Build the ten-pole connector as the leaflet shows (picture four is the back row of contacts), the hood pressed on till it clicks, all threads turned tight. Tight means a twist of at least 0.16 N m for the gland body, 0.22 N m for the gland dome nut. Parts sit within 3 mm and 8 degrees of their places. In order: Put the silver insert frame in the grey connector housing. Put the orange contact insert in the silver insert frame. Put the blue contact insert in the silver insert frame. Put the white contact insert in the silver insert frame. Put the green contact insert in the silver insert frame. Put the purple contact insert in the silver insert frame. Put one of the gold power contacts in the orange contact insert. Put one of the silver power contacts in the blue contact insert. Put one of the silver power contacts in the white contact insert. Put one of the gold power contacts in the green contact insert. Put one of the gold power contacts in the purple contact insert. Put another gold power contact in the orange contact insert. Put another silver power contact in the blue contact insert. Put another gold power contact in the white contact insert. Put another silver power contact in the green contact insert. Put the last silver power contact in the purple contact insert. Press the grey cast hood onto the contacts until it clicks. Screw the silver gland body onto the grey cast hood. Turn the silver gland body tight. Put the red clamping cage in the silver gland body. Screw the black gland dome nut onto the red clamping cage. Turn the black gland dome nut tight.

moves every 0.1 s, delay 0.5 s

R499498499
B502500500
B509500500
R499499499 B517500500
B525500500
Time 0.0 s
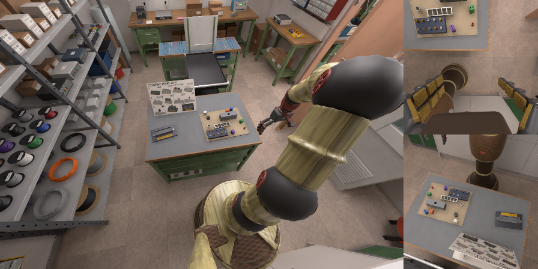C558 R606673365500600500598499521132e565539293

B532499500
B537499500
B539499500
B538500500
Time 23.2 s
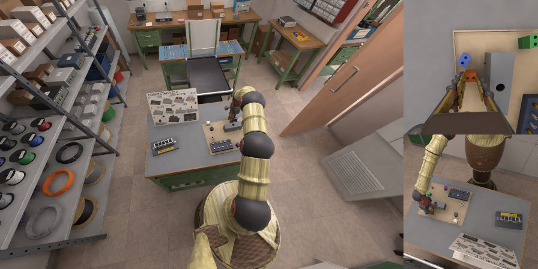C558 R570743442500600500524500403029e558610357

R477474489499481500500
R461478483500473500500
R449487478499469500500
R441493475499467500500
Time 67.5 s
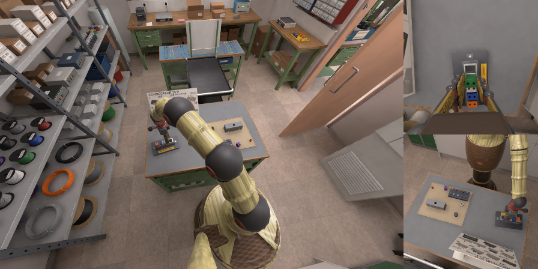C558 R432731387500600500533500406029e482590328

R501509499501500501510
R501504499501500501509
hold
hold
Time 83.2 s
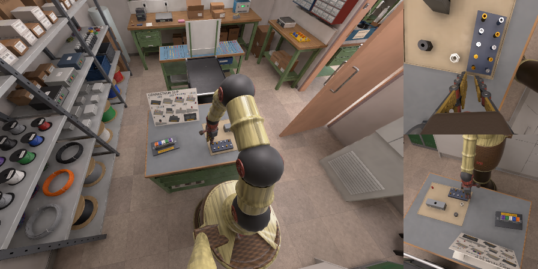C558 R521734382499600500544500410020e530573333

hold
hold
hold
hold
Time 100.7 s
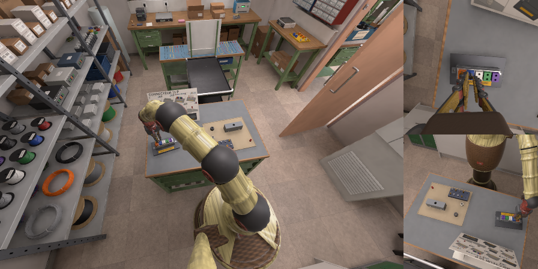C558 R417726383500600500589500545011e476591324

hold
R501497499
hold
hold
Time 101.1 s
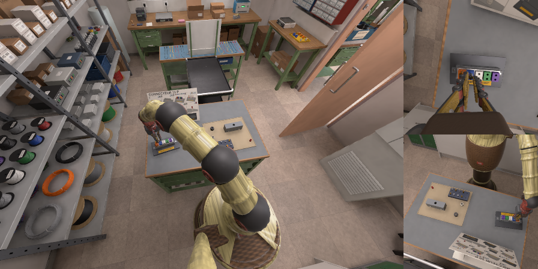C558 R418725382501600500589500545011e476591323

hold
Re496502504
hold
hold
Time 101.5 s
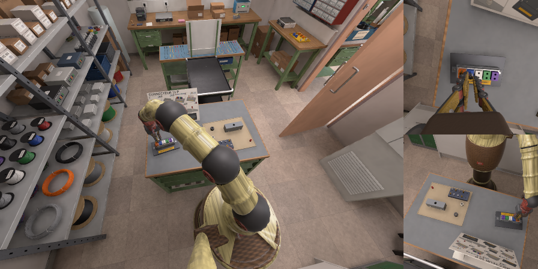C558 R418724382500600500589500545011e477590323

hold
hold
hold
R502500499
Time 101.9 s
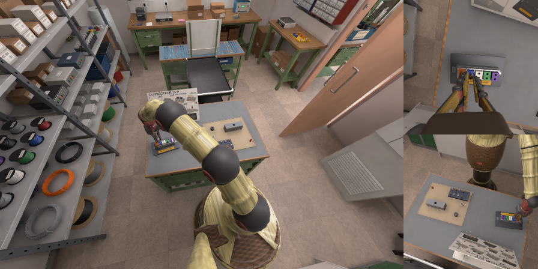C558 R418724382500600500589500545011e477590323

R502502498
R502503498
R501503498
R501502499
R501502499
hold
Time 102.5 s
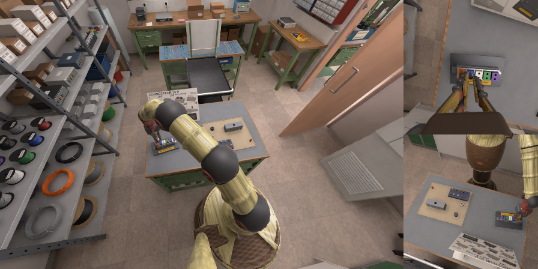C558 R418725382501600500589500545011e476590323

R502499499
hold
hold
hold
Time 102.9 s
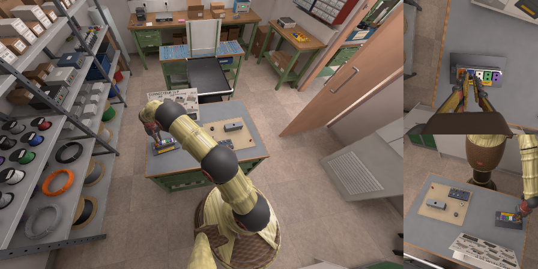C558 R418727382501600500589499545011e476591323

R501502499
R501507499
R501509499
R501506499500500501510
R502502499500500501505
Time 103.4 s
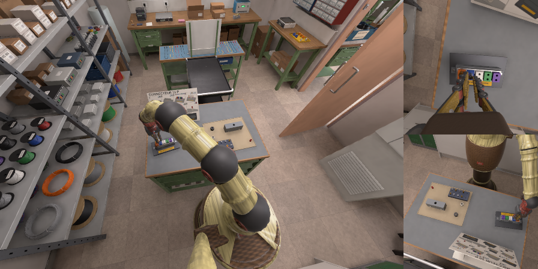C558 R418727382500600500589500545011e476591323

hold
hold
hold
hold
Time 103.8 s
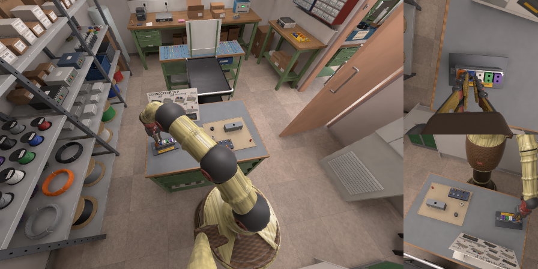C558 R418730382501600500589499545011e475593324

hold
hold
R501493499
R502489499
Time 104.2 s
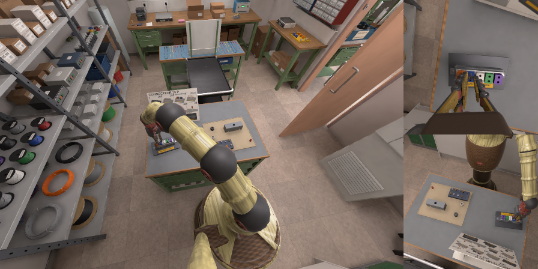C558 R418731382500600500589500545016e475594324

R509487500
R521490499500500500505
R538494501
R553498500
R564499501
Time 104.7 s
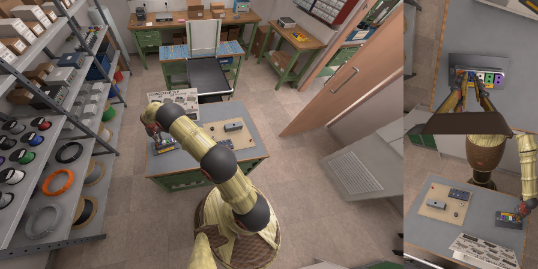C558 R418730382500600500589500545016e475593324

R569499501
R571500502
R572500502
R572500501
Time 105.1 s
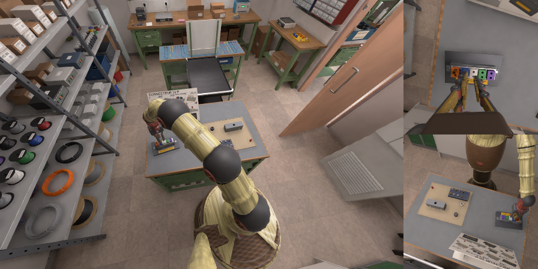C558 R426727382500600500589500545016e480588324

R571500501
R571500501
R571500502
R572500502
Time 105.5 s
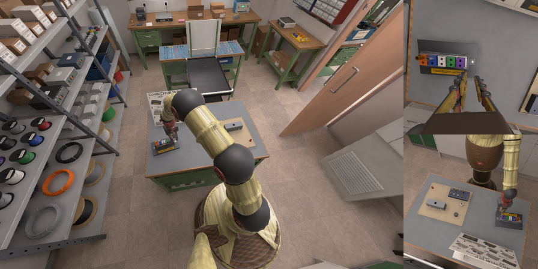C558 R452728383499600500589501545021e493579326

R572501502
R572500501
R570500501
R567500502
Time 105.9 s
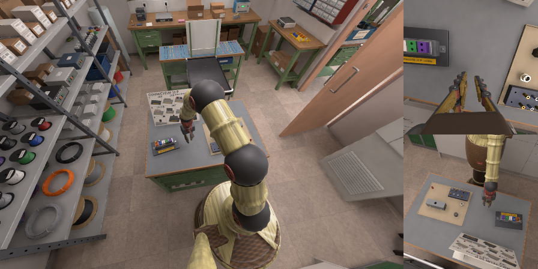C558 R480729383499600500589501545021e508573328

R562501502
R552504502
R541509501
R528513501
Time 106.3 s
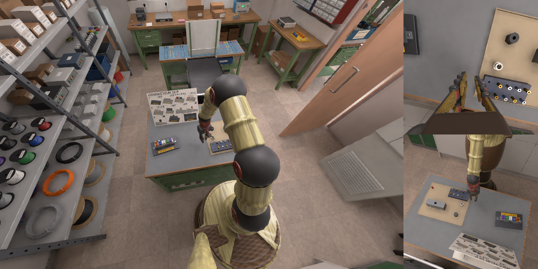C558 R509729384499600500589501545021e524571331

R518514501
R509510500
R503505499
hold
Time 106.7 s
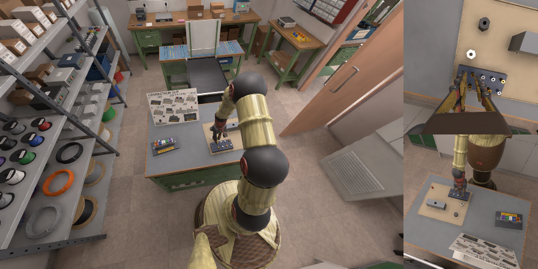C558 R533731384499600500589501545021e538570332

hold
hold
hold
hold
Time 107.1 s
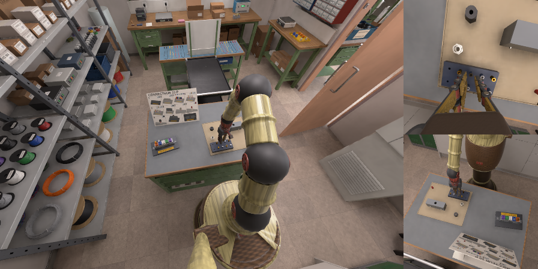C558 R542736384500600500589500545021e543575335

hold
hold
R500499499
hold
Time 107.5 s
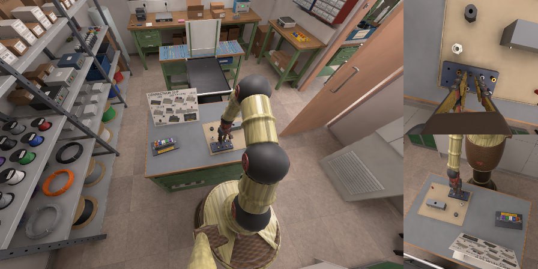C558 R542737385500600500589500545021e543575335

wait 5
R500501498
R500504498
R500506498
R500506499500500500487
R500505500
R500505500
hold
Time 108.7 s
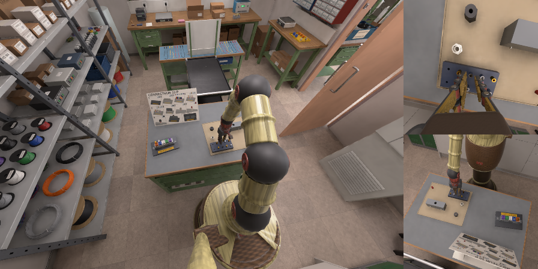C558 R542738384500600500589500545021e543576336

hold
hold
R501499498500500500494
R501499498500500500494
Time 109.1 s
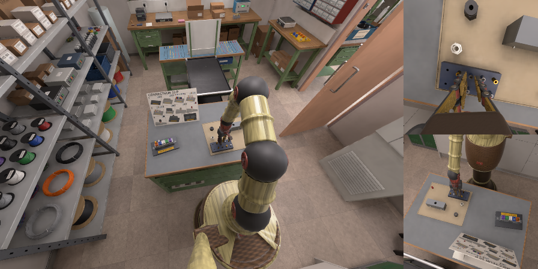C558 R542740385500600500589500545021e542577337

R500499499500500500495
hold
hold
hold
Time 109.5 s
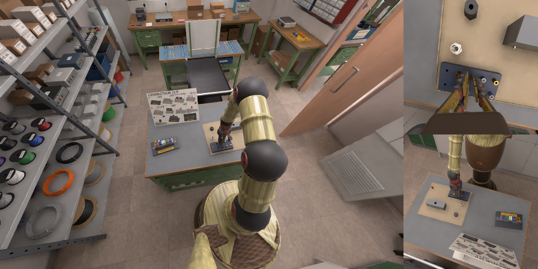C558 R542741384500600500589500545011e542578337

hold
hold
R500491499
R500483499
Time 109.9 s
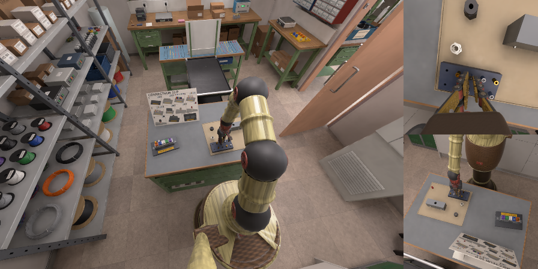C558 R542741384500600500589500545011e542578338

R499474499
R496470499
R484473499
R470480499
R453487499
R440492499
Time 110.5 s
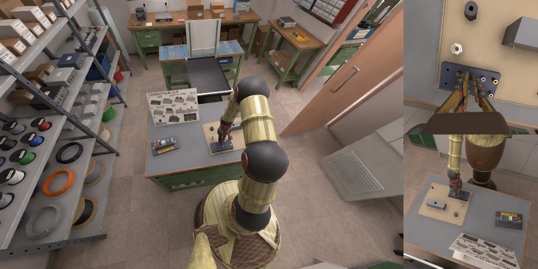C558 R542739384500600500589500545011e542576336

R432494498
R431494498
R431493498
R432494497
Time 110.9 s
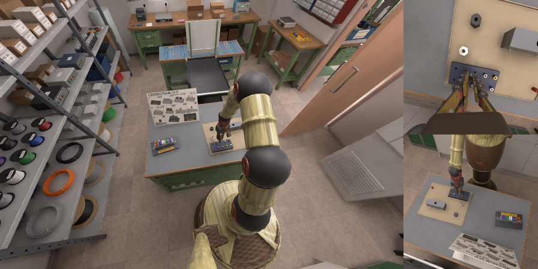C558 R533728385501600500589499545011e535569331

R432494498
R432494498
R431494499
R432495499
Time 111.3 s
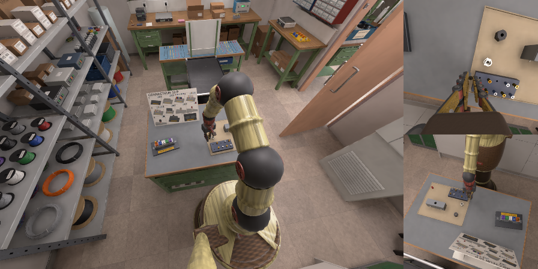C558 R510726384502600500589499545011e524569329

R432494499
R432493499
R434493499
R437494498
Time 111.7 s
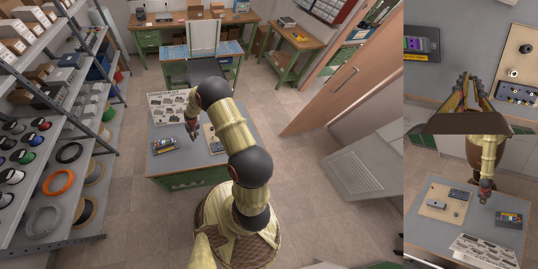C558 R482724384501600500589499545011e509571327

R445495498
R454495499501500501500
R467498500
R477500500
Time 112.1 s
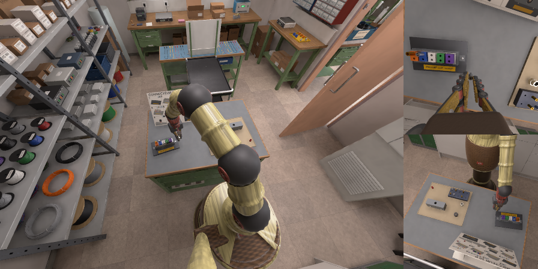C558 R454722384501600500589499545011e495576325

R489505499
R496507499
R500506499
R501503499
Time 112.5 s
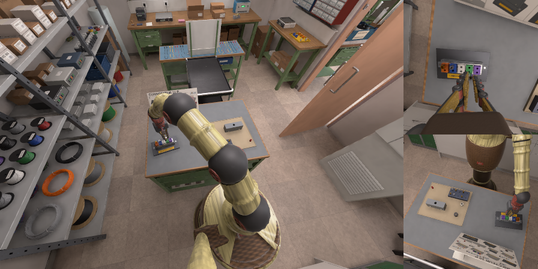C558 R429721384501600500589499545011e482584323

hold
hold
hold
hold
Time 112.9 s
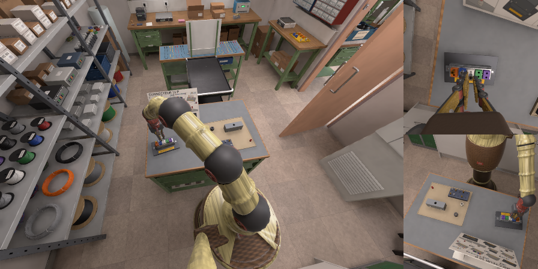C558 R424723384501600500589499545011e480587324

hold
hold
hold
R502497499
R503497499
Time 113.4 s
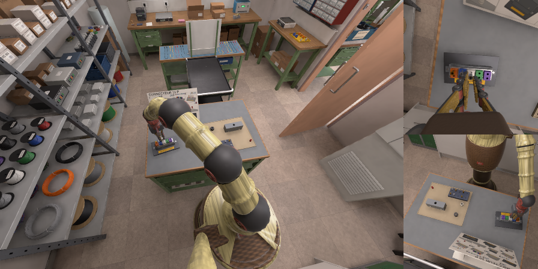C558 R424724384500600500589500545011e480588324

hold
hold
hold
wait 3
R501500500
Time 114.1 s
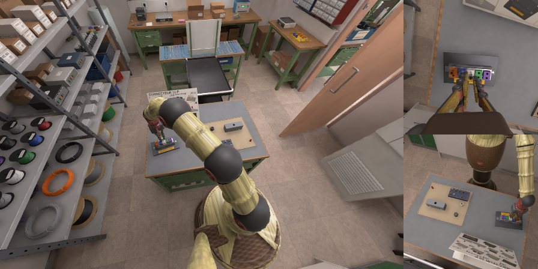C558 R424724384500600500589500545011e480588324

R501502500
R501503499
R501503499
R501503499
R501502499
R502501499
R502499499
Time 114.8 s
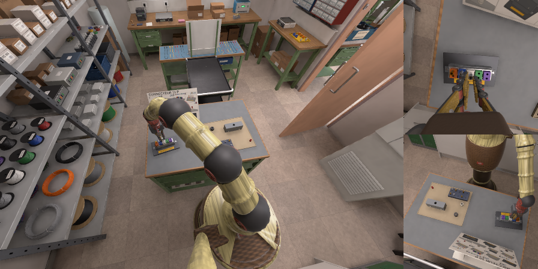C558 R424725384500600500589500545011e480589324

hold
hold
R501502499
R501507499
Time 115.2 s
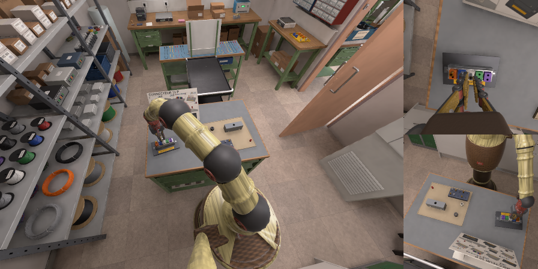C558 R424727384500600500589500545011e479590325

R501509499
R501506499500500500510
R501501499500500500505
R502500499
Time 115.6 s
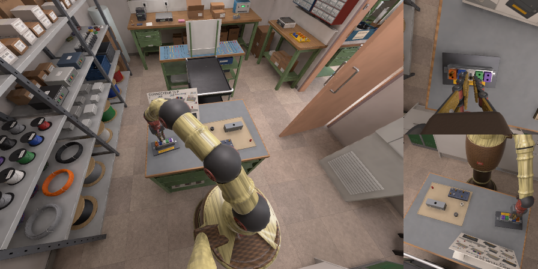C558 R424727384500600500589500545011e479590325

Re496504504
hold
hold
hold
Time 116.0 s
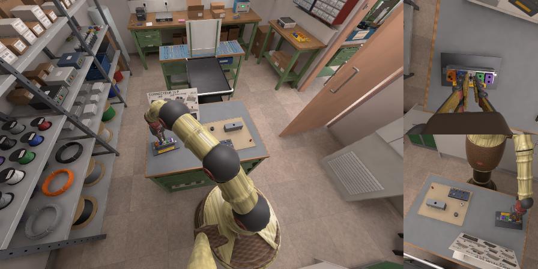C558 R424731384501600500589499545011e478592326

hold
hold
hold
R501492499
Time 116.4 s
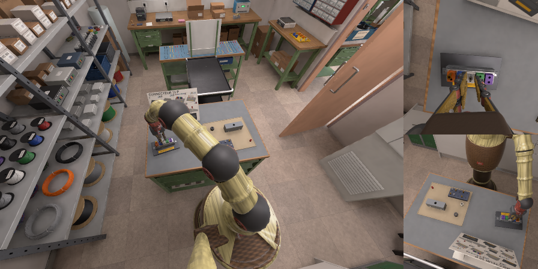C558 R424731384501600500589499545016e478592326

R502486499
R507481499
R516484498500500500505
R531490499
R547498499
R561502500
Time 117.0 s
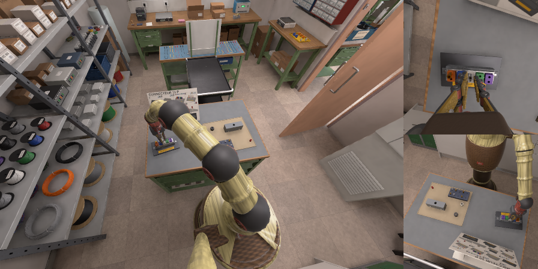C558 R424731384501600500589499545016e478592326

R569503499
R572503498500500500500
R572503498
R572503499
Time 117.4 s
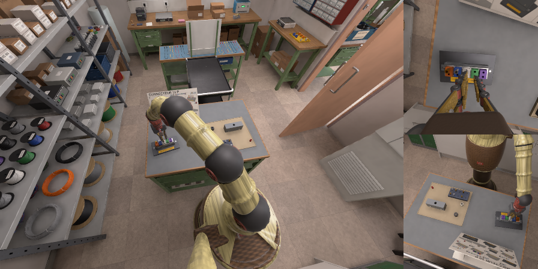C558 R430725384500600500589499545016e483585325

R572503499
R572503499
R572504498
R572504499
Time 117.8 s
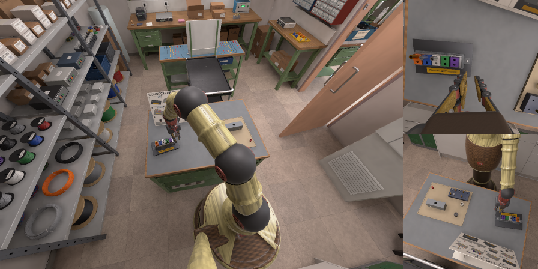C558 R456727384500600500589500545021e495578327

R571503499
R568503499
R564503499
R554504499500500499500
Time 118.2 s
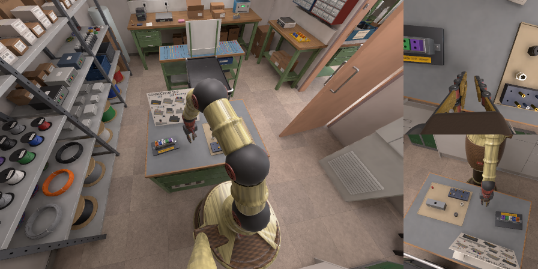C558 R488729383499600500589500545021e514572330

R544505500
R531509499
R521510500
R511508499
